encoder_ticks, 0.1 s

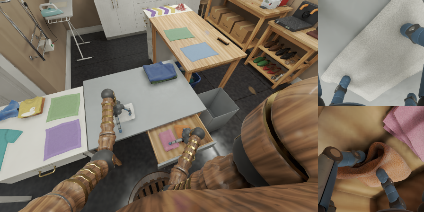R joints 79 -28 -27 104 1 -69 -56, 392 -369 705, 27 0 -96, 96 0 27, 38, tips 0 -29 179, 146 0 158, 0 29 179, -146 0 157. L joints -19 26 11 68 -4 -93 -86, 713 102 822, 0 -1 -100, 8 100 -1, 150, tips 0 85 179, 144 0 160, 0 -85 179, -144 0 160. Torso joints 534. Base. Head -20 56. Camera 101 -25 1766, 52 -19 -83, -34 -94 0
2941,1726,1745,3230,2057,1265,1411,38,0,-29,179,146,0,158,0,29,179,-146,0,157,1831,2340,2170,2818,1998,995,1073,150,0,85,179,144,0,160,0,-85,179,-144,0,160,534,0,0,2048,1821,2685

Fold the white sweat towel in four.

2942,1731,1731,3234,2032,1239,1432,38,0,-29,179,146,0,158,0,29,179,-145,0,158,1831,2340,2169,2812,1996,999,1076,146,0,82,179,146,0,157,-1,-83,179,-146,0,157,533,0,0,2048,1823,2685
